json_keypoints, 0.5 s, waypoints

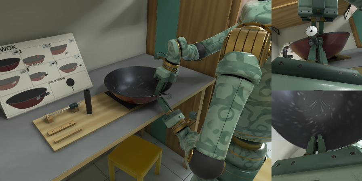R 375 145 87, 25 18 -95, -10 -97 -21, 9. L 356 153 61, 81 -21 56, 2 -93 -37, 8. Base. Camera 24 830 537, 49 -71 -50, -82 -57 1
{"right": {"points": [345.5, 123.2, 201.4, 376.4, 158.6, 90.1, 373.6, 130.8, 84.1]}, "left": {"points": [259.4, 178.2, -5.9, 356.3, 140.5, 55.7, 355.8, 166.3, 65.9]}, "base": [0.0, 0.0, 0.000]}

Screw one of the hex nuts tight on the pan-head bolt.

{"right": {"points": [345.2, 123.0, 202.3, 376.0, 157.4, 90.7, 373.5, 132.1, 85.3]}, "left": {"points": [260.3, 178.4, -6.0, 356.3, 133.3, 54.1, 356.8, 173.7, 68.3]}, "base": [-0.2, 0.0, 0.000]}
